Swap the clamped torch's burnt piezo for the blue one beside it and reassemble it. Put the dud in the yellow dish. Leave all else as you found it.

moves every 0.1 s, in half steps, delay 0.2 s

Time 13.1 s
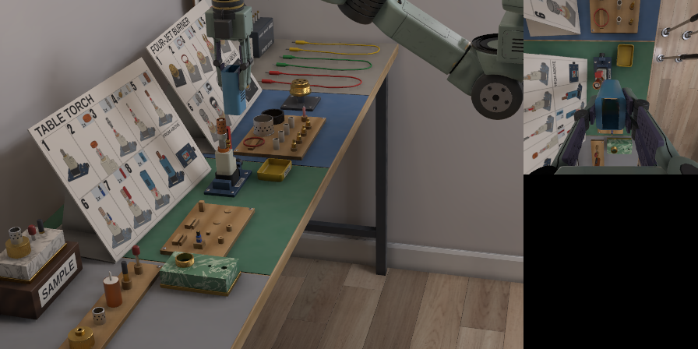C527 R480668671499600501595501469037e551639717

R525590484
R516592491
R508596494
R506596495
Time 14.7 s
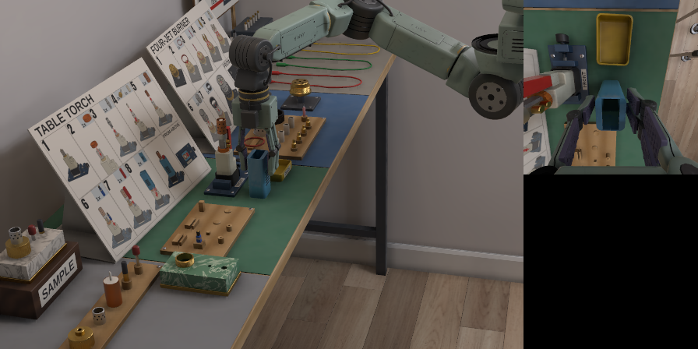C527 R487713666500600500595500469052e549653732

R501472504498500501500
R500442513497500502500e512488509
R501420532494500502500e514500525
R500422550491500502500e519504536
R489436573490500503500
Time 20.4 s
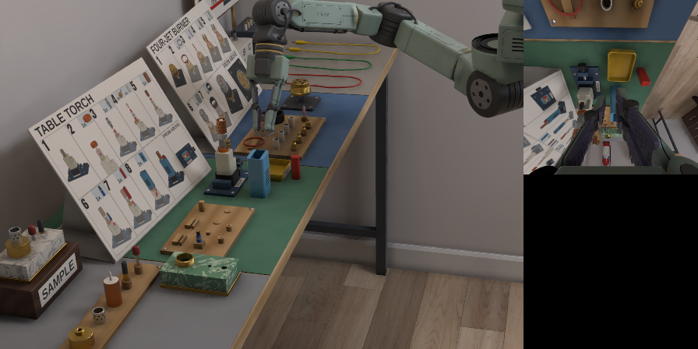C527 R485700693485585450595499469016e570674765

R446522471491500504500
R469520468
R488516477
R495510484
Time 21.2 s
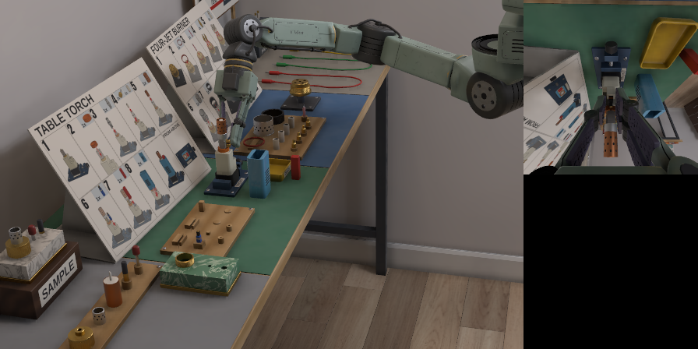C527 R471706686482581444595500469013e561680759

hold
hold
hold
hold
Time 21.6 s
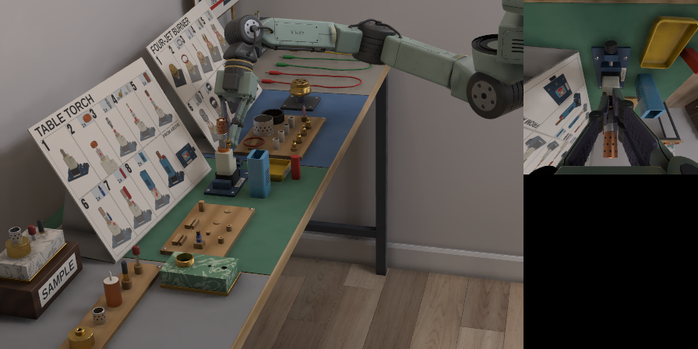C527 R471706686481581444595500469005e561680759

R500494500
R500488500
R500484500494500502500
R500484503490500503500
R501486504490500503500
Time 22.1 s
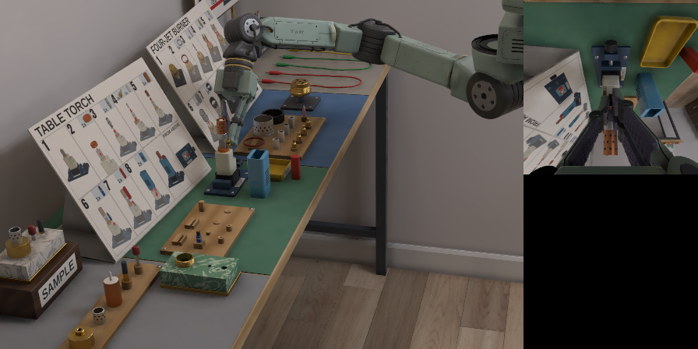C527 R471705686481581444595500469005e561679759

R501486504491500502500
R507488510498500501500
R513488518506500498500
R526486521518500494500
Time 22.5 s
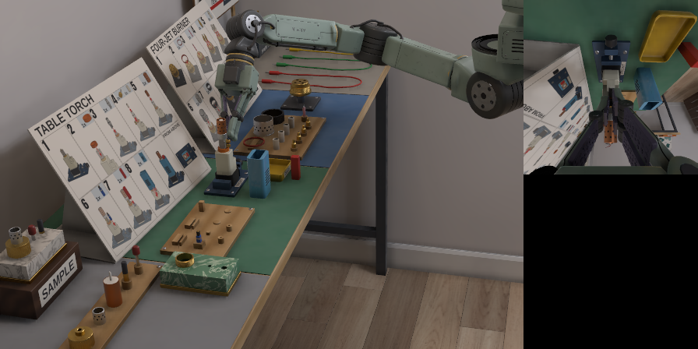C527 R472701687480576439595500469005e563681761

R538486517527500490500
R542490509532498489500
R541496502534498489500
R541504494534500489500
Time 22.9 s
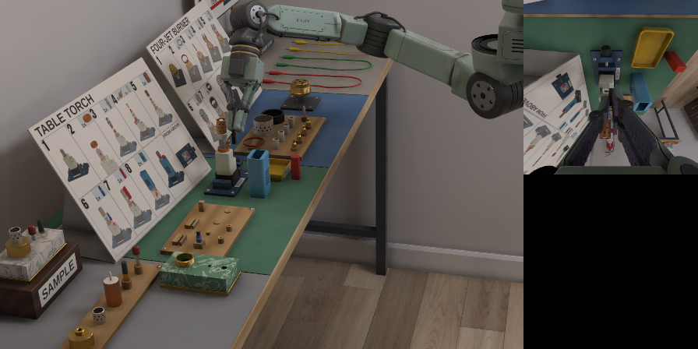C527 R476699690483583448595500468005e564675761

R540506490533500488500
R536512491533500488500e487460472
R532518493533500490500
R530528493533500490500
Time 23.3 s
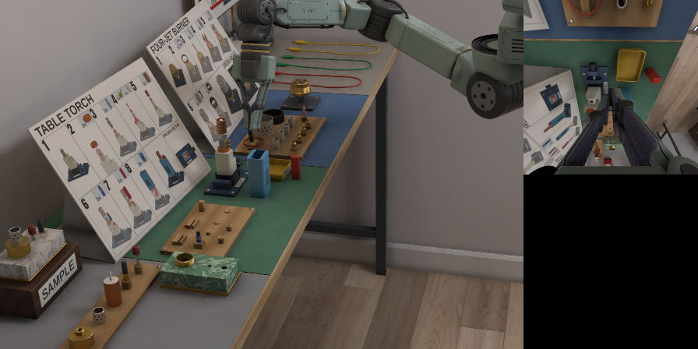C527 R485699690490595469595500469005e564663757

R526532495532500489500
R524538495532500489500
R520544497533500490500
R514538499527500492500
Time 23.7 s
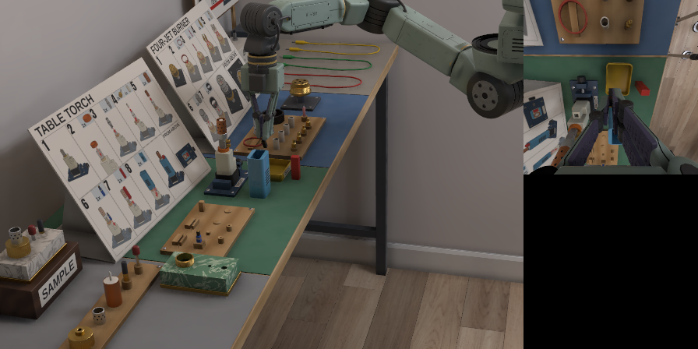C527 R491704688497600492595500469005e561656751

R509528498518500494500
R504516499510500497500
hold
hold
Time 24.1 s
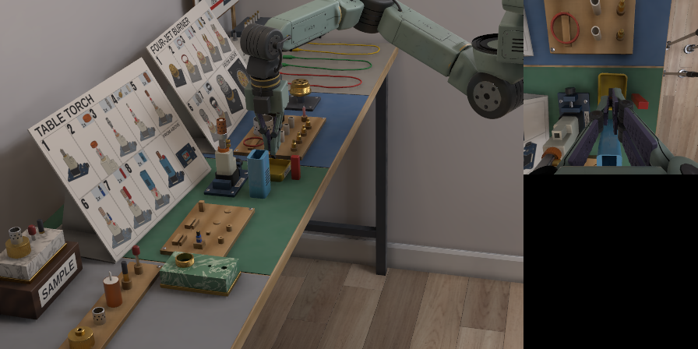C527 R495712688503599511595500469005e557654745

hold
R504520502
R506540505
R505536506
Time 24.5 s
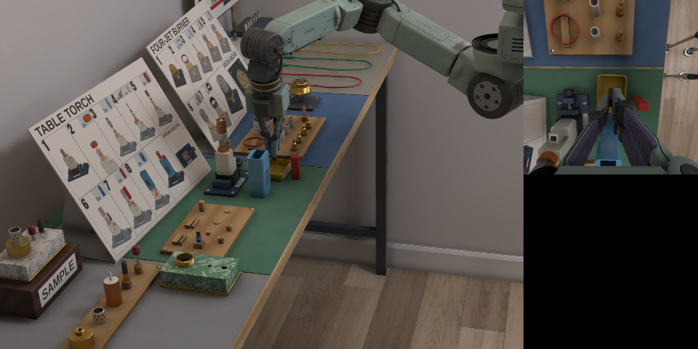C527 R495713688504599513595501469005e556654744

R502518503500500500510
R500506500
hold
hold
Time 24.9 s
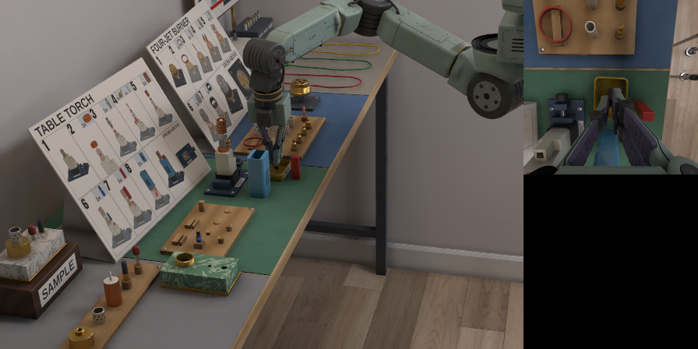C527 R496719689504599513595501469006e556656746

hold
hold
R500470497496500501500
R497440492490500503500
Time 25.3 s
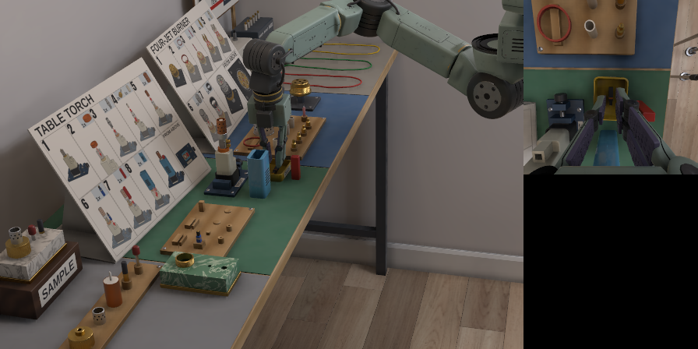C527 R496719689504599513595501469016e556656746

R492416483484500505500
R488414467479500506500
R479424446476500505500e491496484
R472440426476498505500
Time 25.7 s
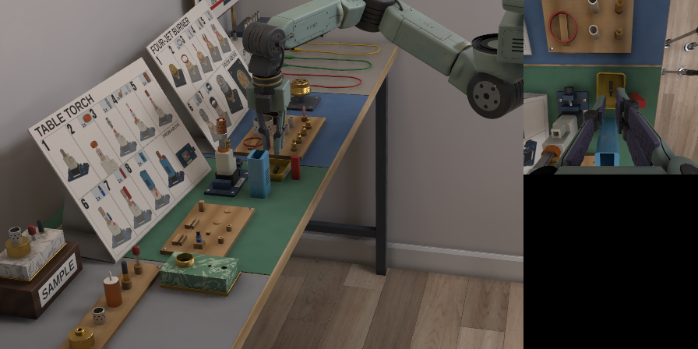C527 R495709687502600506595500469016e558653746

R465466414478498507500
R463488408480500507500
R460500403479500508500
R455508404478500507500
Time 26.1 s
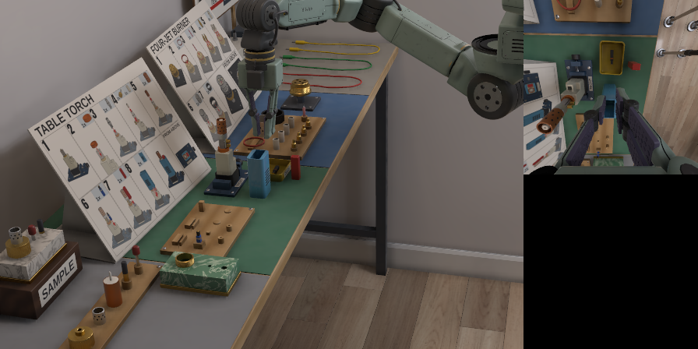C527 R490696673498599490595499470016e555653741

R454514405476500508500
R453518408474502509500
R451520412473502510500
R449526411473500510500
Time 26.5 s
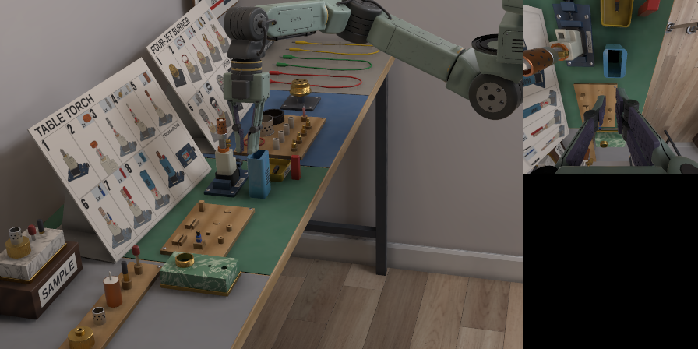C527 R479697651492596473595499470016e545659729

R448532414473500510500e469552466
R448536414473500510500e471556464
R451542417474500509500e472560463
R457546422479500508500
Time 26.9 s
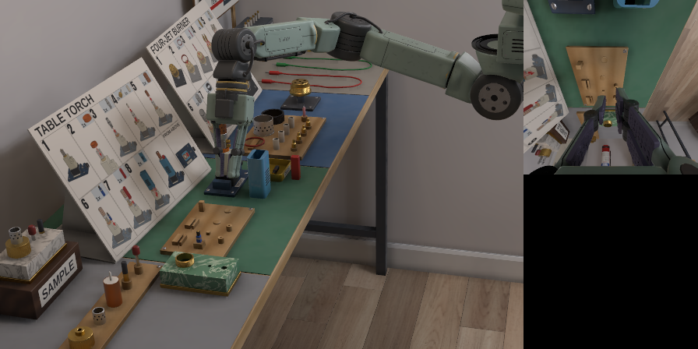C527 R470702635487590458595499469016e540665724

R470546440486502505500
R480540457494502505500
R489524478
R498510494498500501500
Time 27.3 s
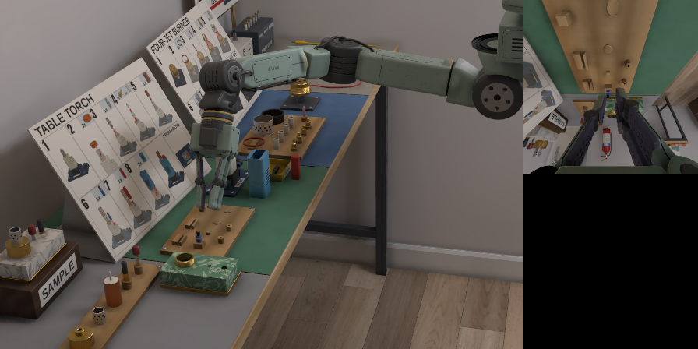C527 R461711619484582445595499470016e535676715

hold
R500500500
hold
hold
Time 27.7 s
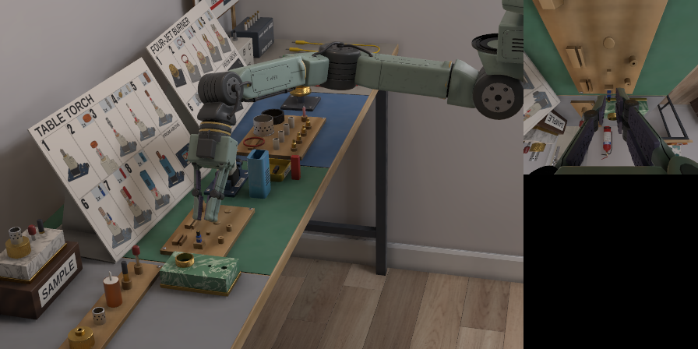C527 R460714617482581444595499469016e535678714

hold
hold
R493512490
R487522480
R489524478
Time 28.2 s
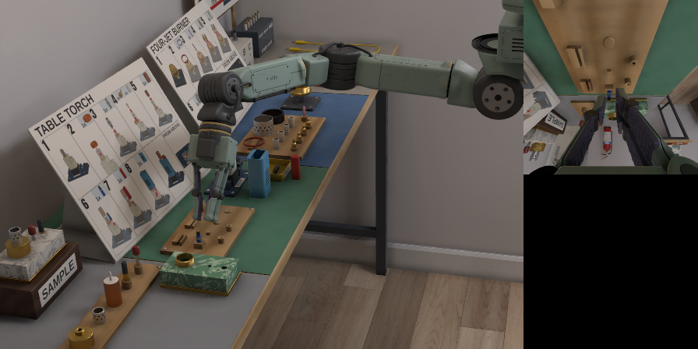C527 R460714616482581444595500469016e535678713

R494516485500500503484
R498508494
R499506498
hold
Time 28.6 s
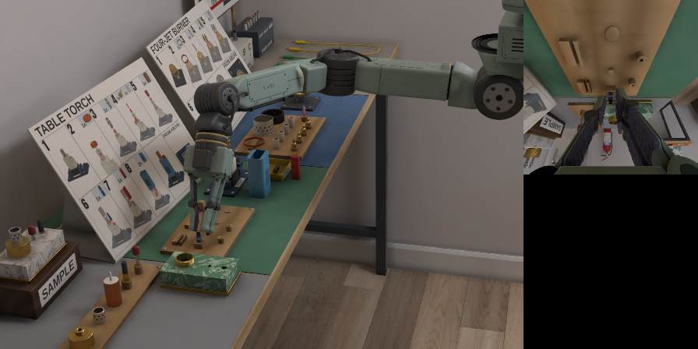C527 R458718613482581444595500469015e533680709

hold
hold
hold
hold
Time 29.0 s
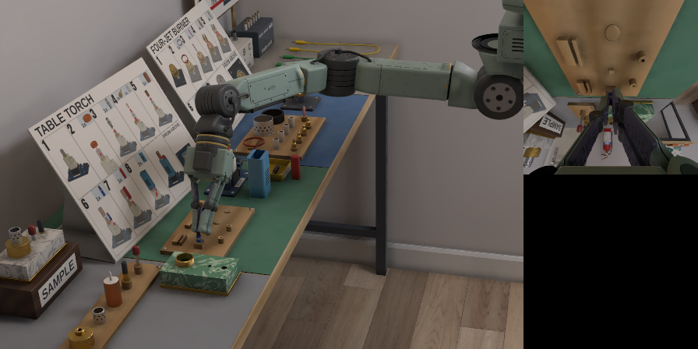C527 R458718612482581444595500469005e533680709

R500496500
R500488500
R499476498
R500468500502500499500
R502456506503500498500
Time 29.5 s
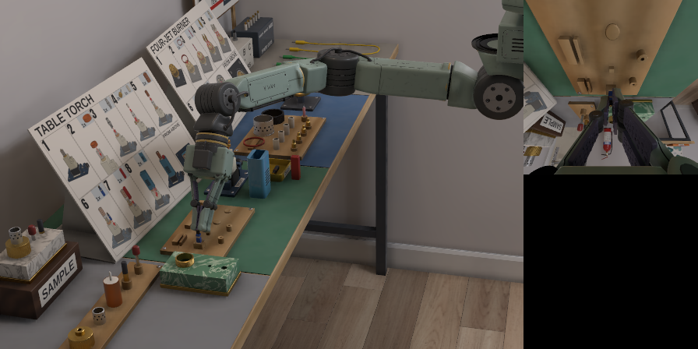C527 R458717612482581444595500469005e533680709

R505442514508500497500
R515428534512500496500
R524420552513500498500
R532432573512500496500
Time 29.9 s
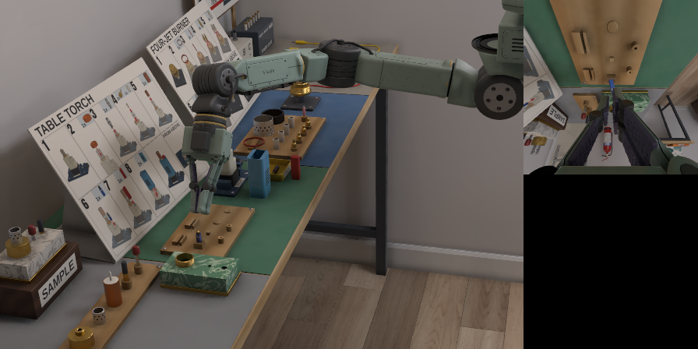C527 R459706615483583447595500469004e534674708

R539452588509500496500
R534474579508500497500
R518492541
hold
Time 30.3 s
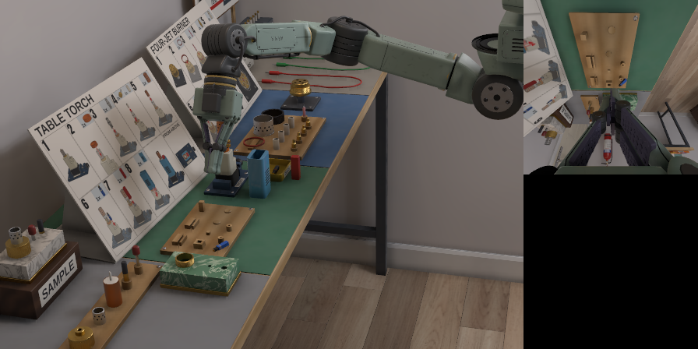C527 R466694630484587454595501469000e538664717

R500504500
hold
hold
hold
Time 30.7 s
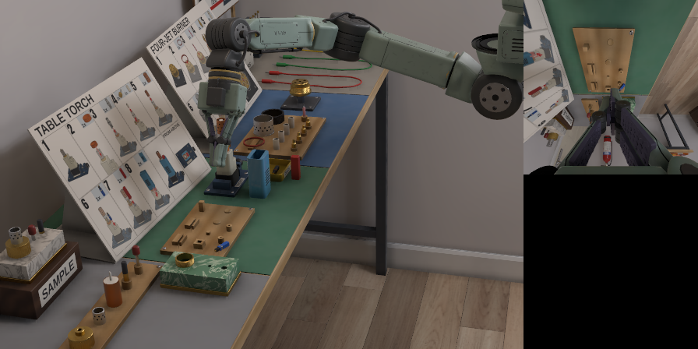C527 R467693633485588455595501469000e540663721

R500514480508506497521
R501528462512510493500
R501540444518514491500
R499548438522518489500
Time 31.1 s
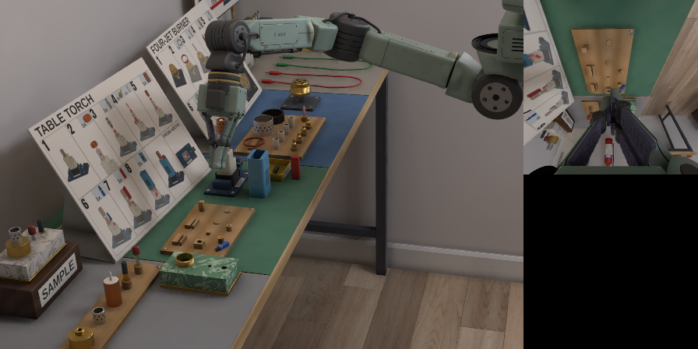C527 R467695631485589458594500467000e540663719

R501552434523520490500
R503556433523520490500
R501558437523518490500
R500560440522516489500e505506379
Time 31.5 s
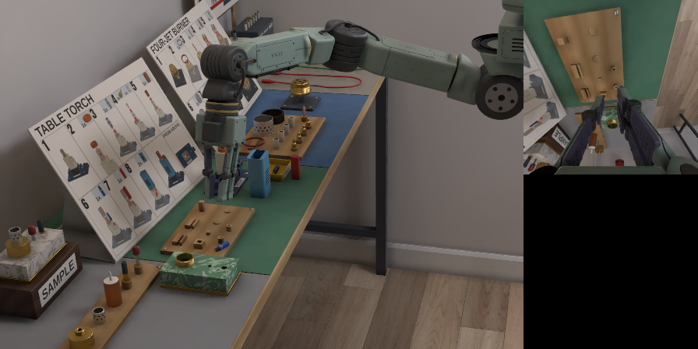C527 R467705618488596474589499455021e536662702

R501550452517514492500e510500400
R501534464512510496500e512504426
R500518483e506506461
R498508494503502500500
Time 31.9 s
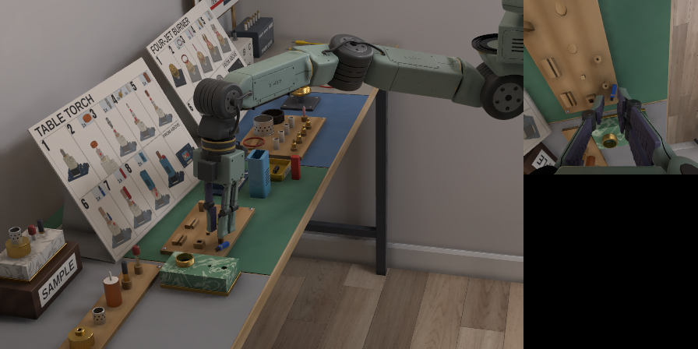C527 R467716607493599488584499445021e536663678

R498500501
hold
hold
hold
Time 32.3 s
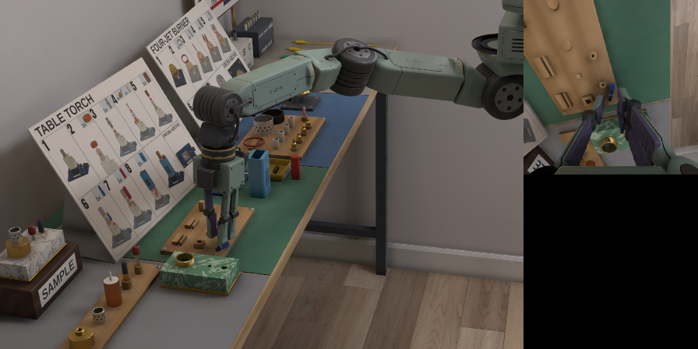C527 R467718605493599490583500444021e537664673

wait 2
R500512497503500498500
R499524496506500495500
R498528494
R499520498503500498479
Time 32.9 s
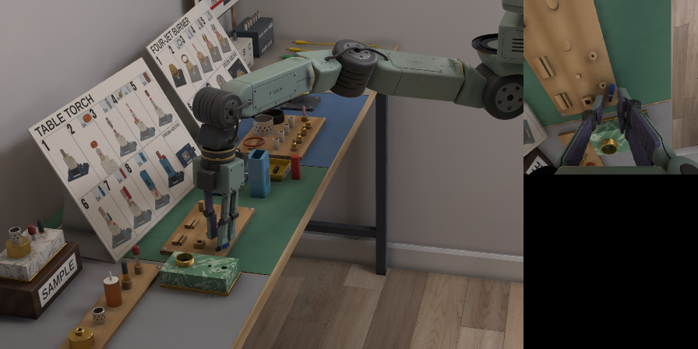C527 R467720605494599491583500444021e537665672

R500510500
R500504500
hold
hold
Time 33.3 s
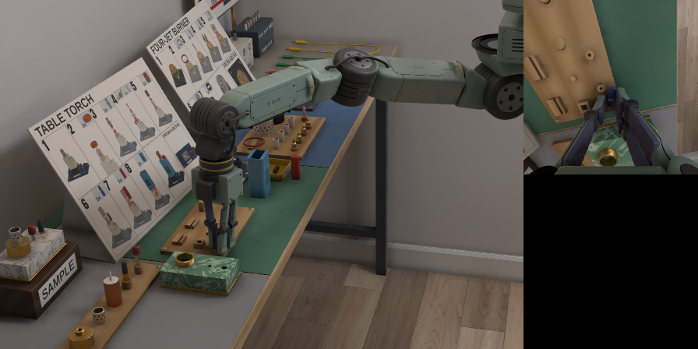C527 R467723605496600494583500444012e537668668

hold
hold
hold
R500492500
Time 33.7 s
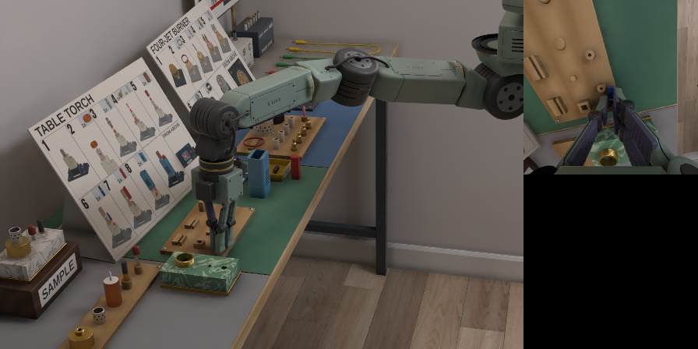C527 R467723605496600494583500444007e537668668

R500482500500498500500
R505470506500488500500
R506464515500476500500
R512466529500456500500
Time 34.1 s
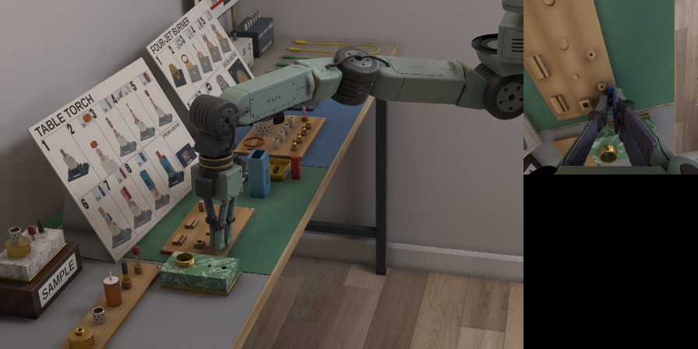C527 R467721605496600493583500445007e538667668

R516476538500438500500
R519486546500430500500
R520492547499428498500
R520496543500430497500
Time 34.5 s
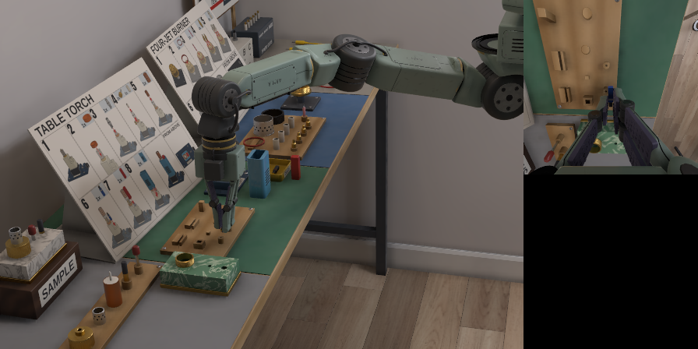C527 R470715611498600492598501478007e537663676

R518498544502430499500
R518502544502430499500
R519506546499430498500
R519514546499428498500
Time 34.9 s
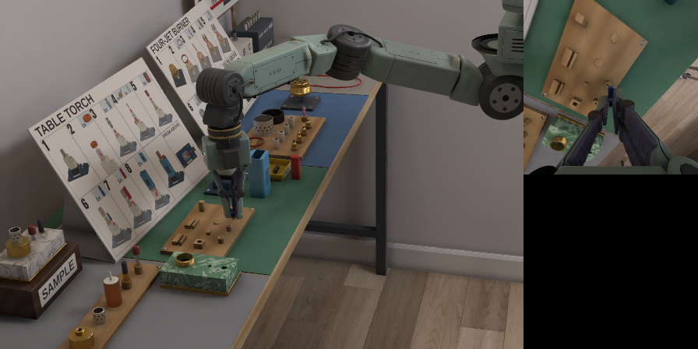C527 R474714621502600493596500529007e536661688

R518518544500432500500
R515528534502448499500
R511536522502464499500
R506534511
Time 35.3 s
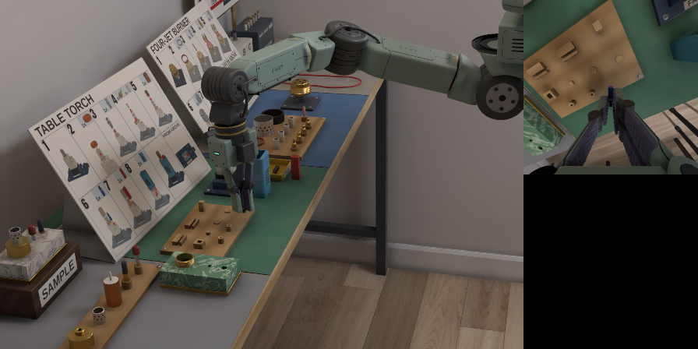C527 R478718631506600494568500573007e536663700

R501520504500494500500
R500512500
R499508498500500500511
hold
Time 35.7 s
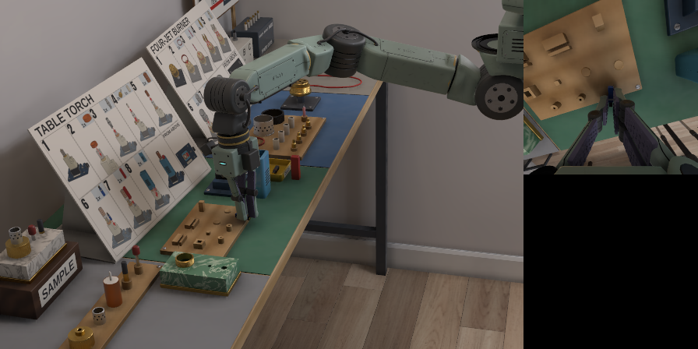C527 R479723632507600495561500579007e535665702

hold
hold
hold
hold
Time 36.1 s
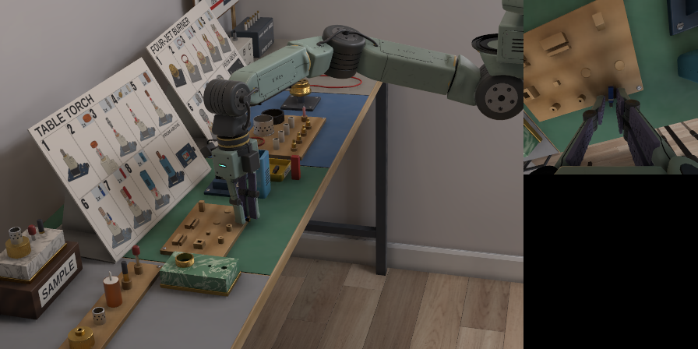C527 R479723632507600495561500579018e535665702

R503494498506500508500
R505490496513500518500
R508488494519500526500
R509490496522498529500e508468491
R508492494524498532500e506482491
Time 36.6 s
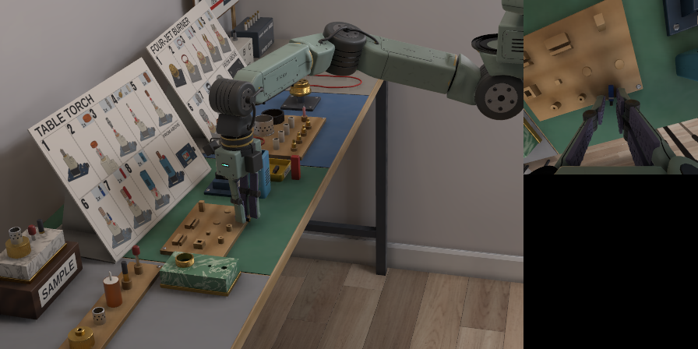C527 R479722631501600500562500579018e536663702

R508494494524500532500e502494489
R510496493524500532500e500498483
R508496494523500530500e502490479
R510498493523498530500
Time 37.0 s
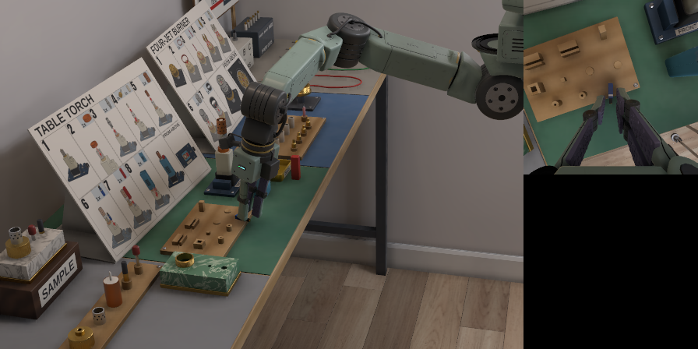C527 R481721630476595518561500579018e537658699

R510500493524498532500e502492469
R510500493524500532500e498508467
R508500494523500530500e498506464
R510500493524498529500
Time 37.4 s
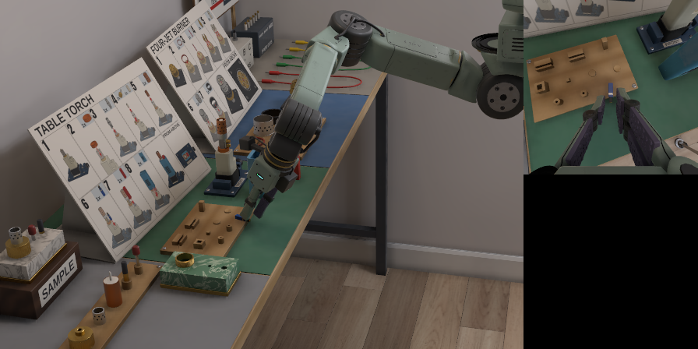C527 R483720629457585531560501580018e537656695

R510502493524500529500
R508502494519500526500
R505502496513500518500
R503500500507500510500
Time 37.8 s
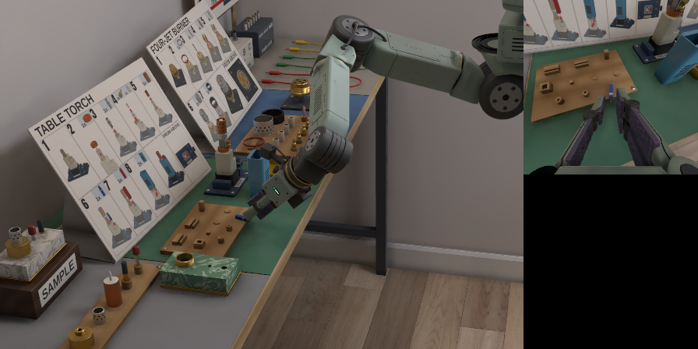C527 R485720628441567544560500580018e538656686

hold
R500500500
hold
hold
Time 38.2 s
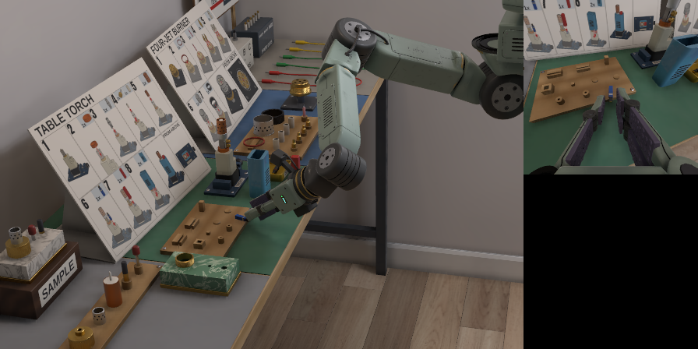C527 R485721627435559548560500580018e538656683

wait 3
R494508505
R487514510
R486516511
R489512508500498500482
R494506505
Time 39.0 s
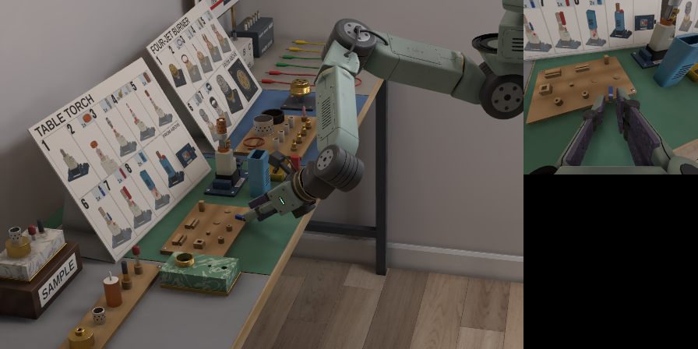C527 R484722628435559548560500580018e538657683

R497502502500500500500
R498500501
hold
hold
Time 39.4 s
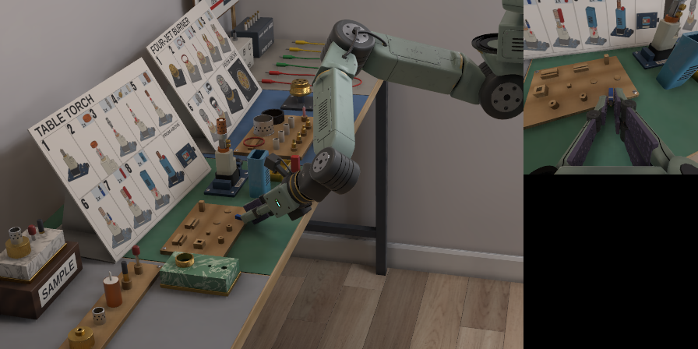C527 R482724629435559548559500581006e537658684

hold
hold
R500492500
R500484500
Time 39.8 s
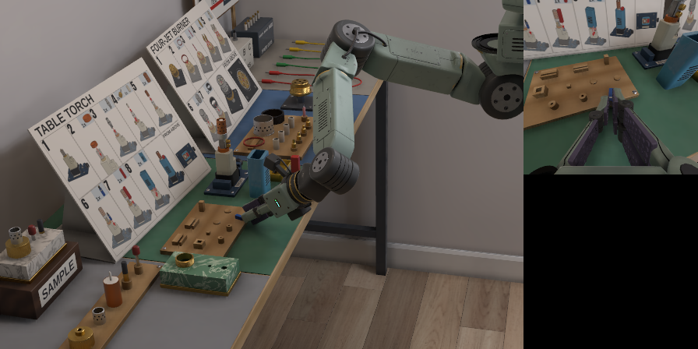C527 R482724629435559548559500580005e537658684

R500476503493504498500
R499472506484510495500
R498464507477516492500
R500460507473520490500
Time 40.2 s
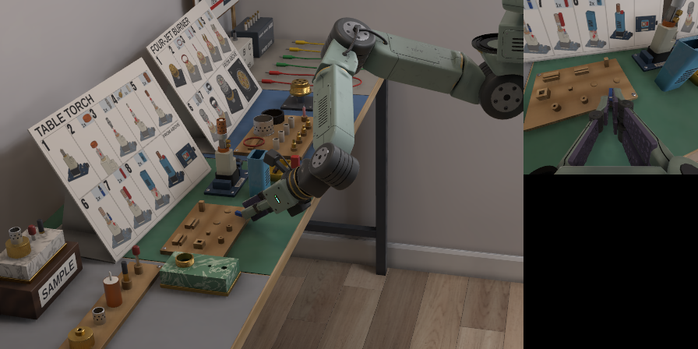C527 R482721629436560548560501580005e538657685

R500456510470520490500
R500456513470520490500
R498458514471520492500
R498458514471520492500
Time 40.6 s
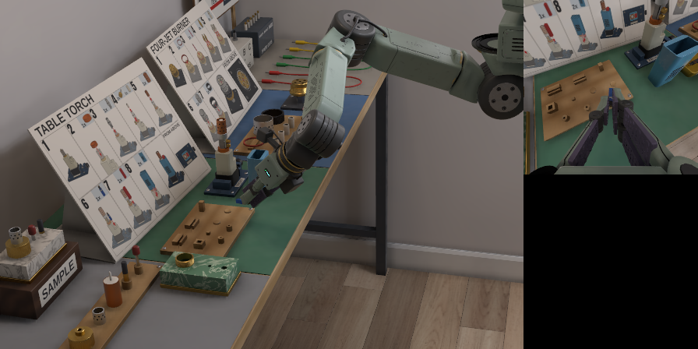C527 R482713631446572543570511570005e538654691

R498460517470520490500
R499462518470520490500
R498466521472520489500
R498466524470522490500
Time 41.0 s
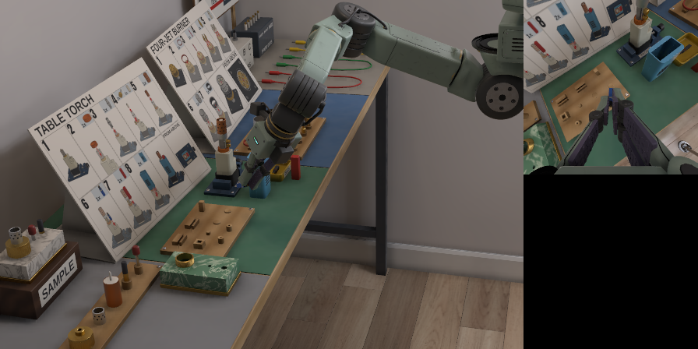C527 R482704634456584533581520556005e540652699

R497470530470522490500
R496472535470520490500
R497478540473520490500
R498482544473520490500
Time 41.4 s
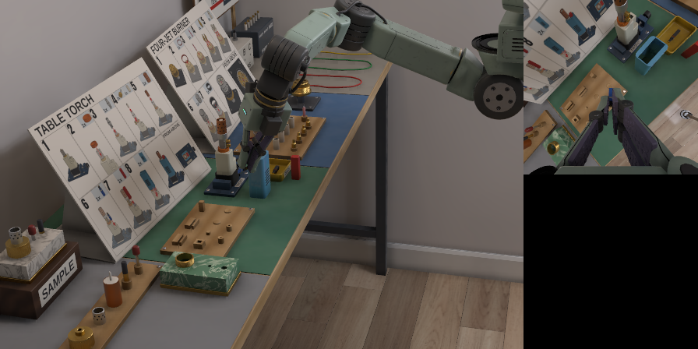C527 R482697639467592519589524538005e541652708

R497488550470520490500
R498492554470520490500
R499494556470520490500
R501494559470520490500
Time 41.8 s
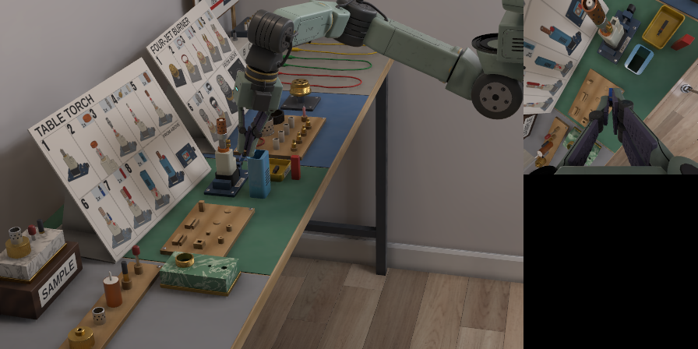C527 R481693648475597503595524519005e543654721

R504496562470520490500
R507500562470520490500
R511504564470520490500
R513504568470520490500
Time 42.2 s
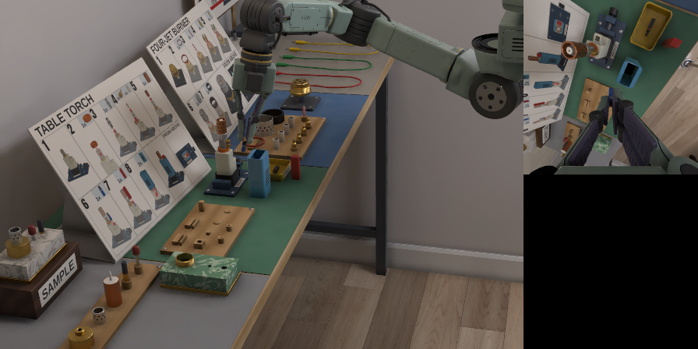C527 R482691661481597485598520500005e548659736

R513506568472520489500
R510510567470520490500
R502512566468518491500e540562557
R488516564468514494500
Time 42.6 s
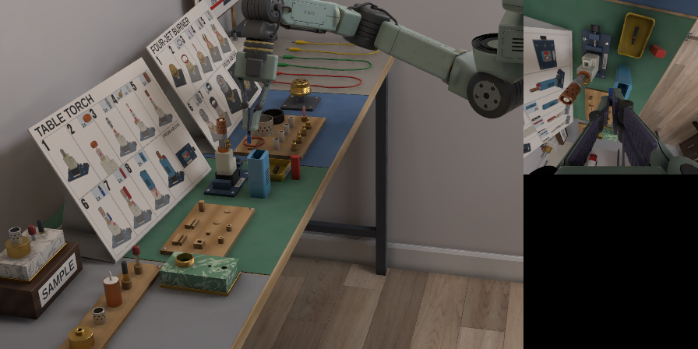C527 R484692675484593467598511482005e557668752

R460522553469510498500
R435528536470506503500
R439530508476504505500
R458526487485502506500
